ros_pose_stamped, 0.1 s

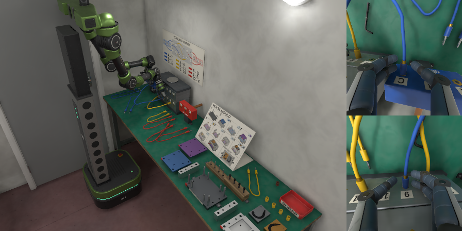R 539 -72 911, 13 8 -99, -7 99 7, 29, tips 0 -24 146, 12 22 146, -12 23 146. L 541 150 953, -2 -16 -99, 2 99 -16, 28, tips 0 23 146, 12 -22 146, -12 -22 146. Base. Camera -477 -1852 2150, 44 69 -57, 84 -54 -1
right_pose: {position: {x: 0.5391, y: -0.0717, z: 0.9107}, orientation: {x: -0.034, y: 0.997, z: 0.040, w: 0.065}}
right_gripper: {position: 0.0289}
right_thumb: {thumb_x: 0.0000, thumb_y: -0.0236, thumb_z: 0.1456}
right_index: {index_x: 0.0115, index_y: 0.0223, index_z: 0.1464}
right_middle: {middle_x: -0.0115, middle_y: 0.0225, middle_z: 0.1463}
left_pose: {position: {x: 0.5412, y: 0.1501, z: 0.9525}, orientation: {x: -0.011, y: -0.997, z: 0.081, w: 0.010}}
left_gripper: {position: 0.0281}
left_thumb: {thumb_x: 0.0000, thumb_y: 0.0231, thumb_z: 0.1457}
left_index: {index_x: 0.0115, index_y: -0.0222, index_z: 0.1463}
left_middle: {middle_x: -0.0115, middle_y: -0.0220, middle_z: 0.1464}
base: {forward: 0.0000, left: 0.0000, turn_left: 0.000}

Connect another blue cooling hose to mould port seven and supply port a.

right_pose: {position: {x: 0.5010, y: -0.0803, z: 0.9390}, orientation: {x: -0.029, y: 0.996, z: 0.055, w: 0.064}}
right_gripper: {position: 0.0291}
right_thumb: {thumb_x: 0.0000, thumb_y: -0.0233, thumb_z: 0.1455}
right_index: {index_x: 0.0115, index_y: 0.0221, index_z: 0.1464}
right_middle: {middle_x: -0.0115, middle_y: 0.0233, middle_z: 0.1465}
left_pose: {position: {x: 0.5261, y: 0.1526, z: 0.9787}, orientation: {x: -0.012, y: -0.997, z: 0.080, w: 0.005}}
left_gripper: {position: 0.0285}
left_thumb: {thumb_x: 0.0000, thumb_y: 0.0236, thumb_z: 0.1457}
left_index: {index_x: 0.0115, index_y: -0.0224, index_z: 0.1463}
left_middle: {middle_x: -0.0115, middle_y: -0.0222, middle_z: 0.1465}
